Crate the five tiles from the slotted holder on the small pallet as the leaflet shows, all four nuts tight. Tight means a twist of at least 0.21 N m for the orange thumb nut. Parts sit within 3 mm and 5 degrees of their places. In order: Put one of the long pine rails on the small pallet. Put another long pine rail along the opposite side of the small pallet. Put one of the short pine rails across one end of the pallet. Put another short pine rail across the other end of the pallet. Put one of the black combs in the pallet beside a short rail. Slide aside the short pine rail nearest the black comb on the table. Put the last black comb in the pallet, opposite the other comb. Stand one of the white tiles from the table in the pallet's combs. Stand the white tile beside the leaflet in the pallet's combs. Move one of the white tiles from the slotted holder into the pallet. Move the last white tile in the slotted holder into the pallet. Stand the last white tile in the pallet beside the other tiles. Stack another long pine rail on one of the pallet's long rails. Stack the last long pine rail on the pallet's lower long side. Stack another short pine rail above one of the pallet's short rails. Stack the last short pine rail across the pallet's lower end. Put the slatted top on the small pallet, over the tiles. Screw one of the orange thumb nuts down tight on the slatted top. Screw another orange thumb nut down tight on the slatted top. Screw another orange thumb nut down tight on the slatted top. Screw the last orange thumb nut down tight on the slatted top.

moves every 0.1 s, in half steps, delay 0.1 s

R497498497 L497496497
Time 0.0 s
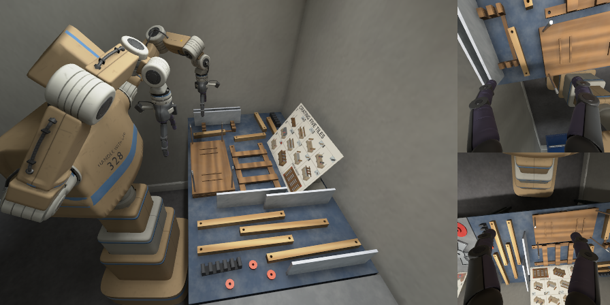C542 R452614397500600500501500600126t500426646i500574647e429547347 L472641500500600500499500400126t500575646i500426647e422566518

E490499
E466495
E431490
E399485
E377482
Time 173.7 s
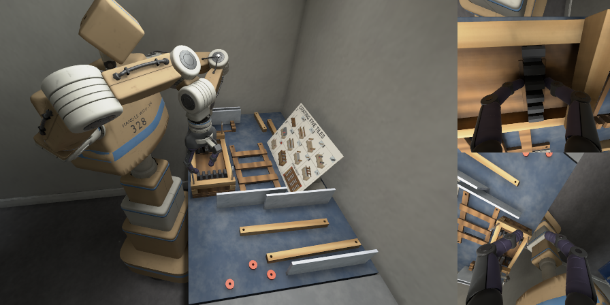C542 R484614364500600500418500443036t500473646i500526647e439542333 L475688467499600510485490598032t500525645i500476645e492584498

E356500
E350500
E360500
E382500
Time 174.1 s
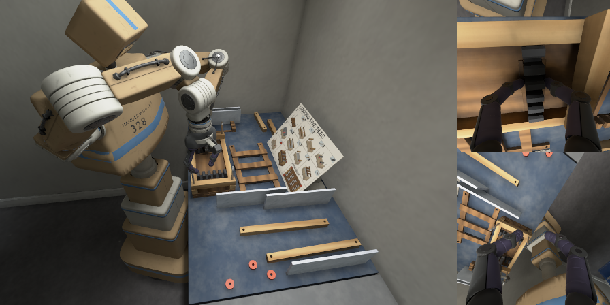C542 R484614364500600500418500443036t500473646i500526647e439542333 L475688467499600510485490598032t500525645i500476645e492584498

E416500
hold
hold
Li500499501
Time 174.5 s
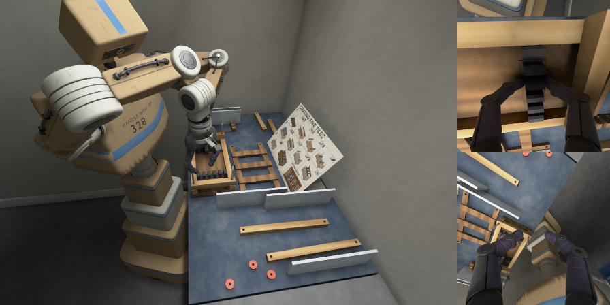C542 R484614363500600500418500443036t500473646i500526647e439542333 L475688467499600510485490598032t500525645i500476645e492584498

hold
hold
hold
hold
L498478501
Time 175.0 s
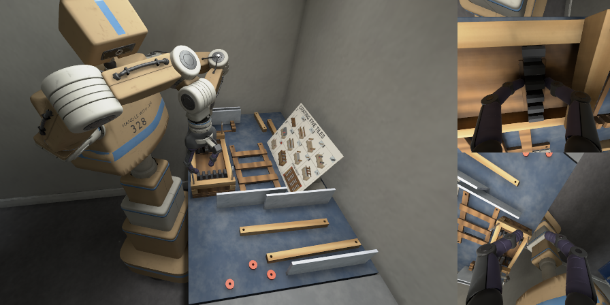C542 R484614363500600500418500443036t500473646i500526647e439542333 L475688467499600510485490598032t500525645i500476646e492584498

L498454501
L498428501t500501500i500499500
L498414501t500502500i500498500
L497404499t500502501
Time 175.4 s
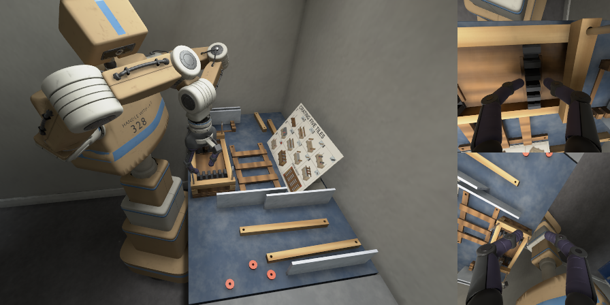C542 R484614364500600500418500443036t500473646i500526647e439542333 L475675467500600509485491598034t500526645i500475646e490574501

L497402499e476422519
L498400501e472420522
L502400499e468424527
L515404497498506501500e466434531
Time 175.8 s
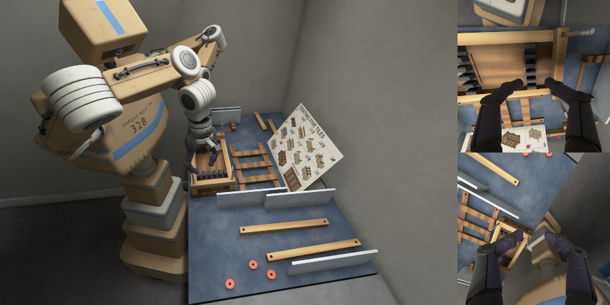C542 R484614364500600500418500443036t500473646i500526647e439542333 L475655467500600509485491598036t500527646i500474646e485558506

L531404496498512501500e466444531
L551404494497520502500e467452530
L566406491494524502500e464450518
L577404488493528500500e461446503
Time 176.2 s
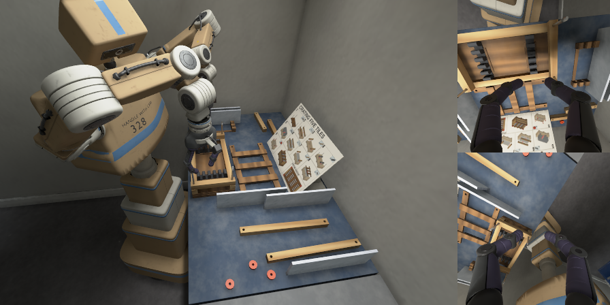C542 R484614364500600500418500443036t500473646i500526647e439542333 L485636466500600506497494600036t500527646i500474646e477546512

L579406487493528500500e465454488
L579404487493530500500
L572410489493528500500
L546442493
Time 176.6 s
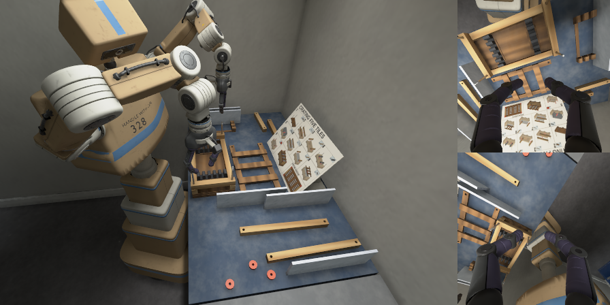C542 R484614364500600500418500443036t500473646i500526647e439542333 L501617463500600500517500598036t500527646i500474646e470538509

L518476497499506498500
hold
hold
hold
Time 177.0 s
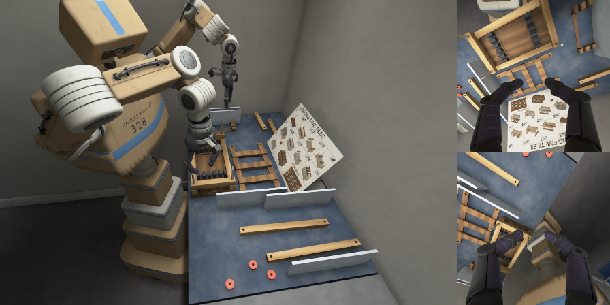C542 R484614364500600500418500443036t500473646i500526647e439542333 L504614463500600500520500598036t500527646i500474646e470537507

hold
hold
L497500502
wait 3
L497498499 B500499502
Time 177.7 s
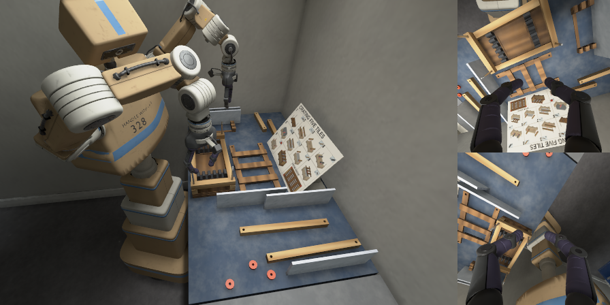C542 R484614364500600500418500443036t500473646i500526647e439542333 L504615463500600500520500598036t500527646i500474646e470537508

B501497510
B503495521
B505492533
B506489544
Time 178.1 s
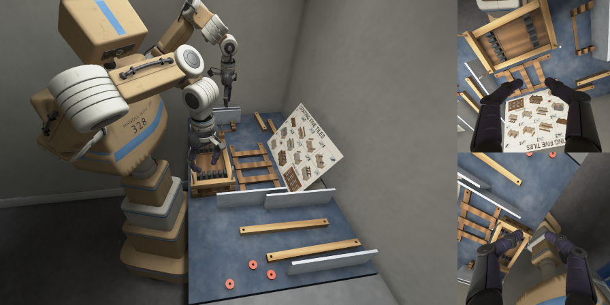C542 R488614366500600500421500439036t500473646i500526647e445542334 L502615466500600500515500599036t500527646i500474646e466537509

B507487553
B509484562
B510482569
B511481575
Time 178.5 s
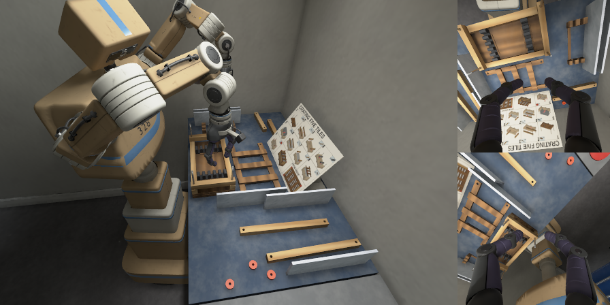C542 R501614376500600500433500426036t500473646i500526647e464542336 L497615477500600500497500600036t500527646i500474646e455537513

B511481580
B512479584
B512479583
B512479584
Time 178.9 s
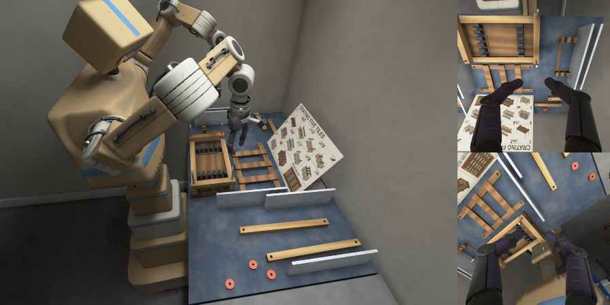C542 R514614392500600500452500412036t500473646i500526647e488542345 L488615489500600500474500597036t500527646i500474646e438537514

B512480581
B511481577
B510482571
B509484564
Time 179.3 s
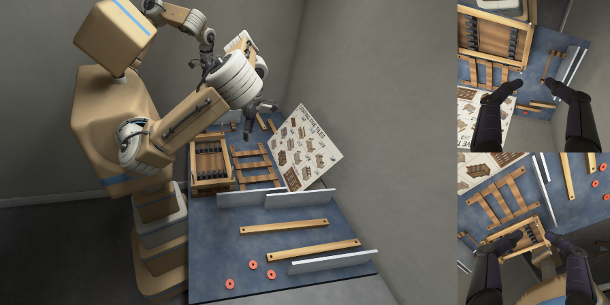C542 R524614409500600500472500404036t500473646i500526647e508542358 L477615499500600500454500589036t500527646i500474646e422537512

B508486557
B507488546
B505491536
B503494526
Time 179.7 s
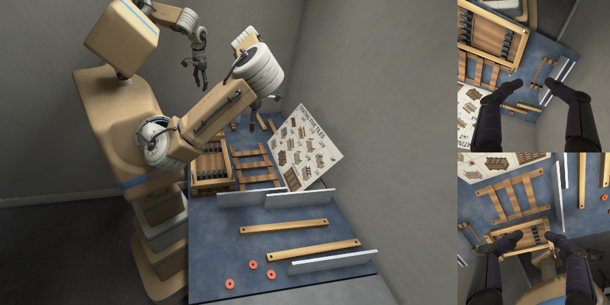C542 R528614421500600500486500401036t500473646i500526647e519542368 L468615504500600500442500581036t500527646i500474646e413537509

B502497514
hold
hold
hold
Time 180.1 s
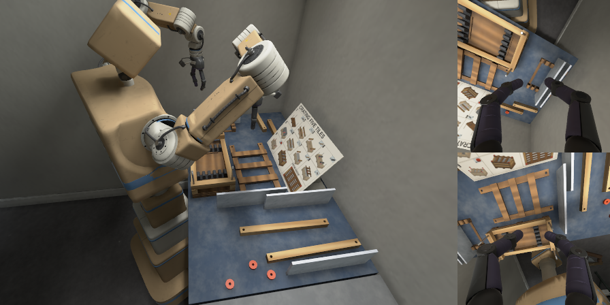C542 R528614424500600500488500401036t500473646i500526647e521542370 L467615504500600500440500580036t500527646i500474646e411537509

R499500496t500501500i500499500
R499518485500498500500t500505500i500495500e507504489
R499540471500494500500e515508473
R500564451500490500500t500505500i500495500e521514456
